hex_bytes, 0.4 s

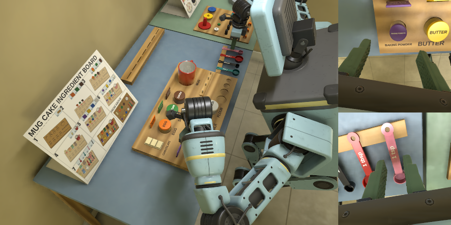R 325 893 1069, -1 100 1, 31 0 95, 26. L 76 796 433, 0 100 1, 62 0 79, 70. Base. Camera 941, -1 81 58, 100 1 0

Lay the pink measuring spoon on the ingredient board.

800800800800800800C477E97BB7F88008008005E1800800800
